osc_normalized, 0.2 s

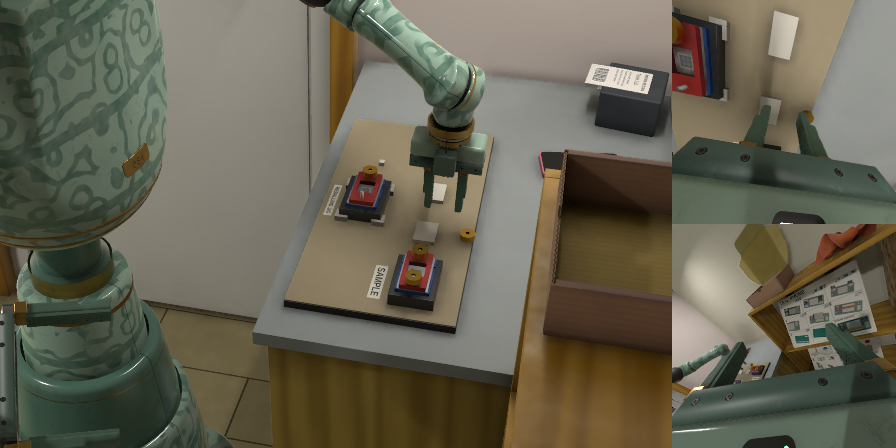R 407 -446 384, 80 59 -10, 52 -77 -37, 110. L 482 326 73, -1 0 -100, 98 18 -1, 37. Base. Camera 860 -967 1071, -31 72 -62, 92 40 1

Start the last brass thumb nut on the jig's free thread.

[0.002, 0.000, -0.001, 0.000, 0.000, 0.000, -1.00, 0.161, -0.054, -0.029, 0.007, -0.006, 0.220, 0.33, 0.000, 0.000, 0.000]
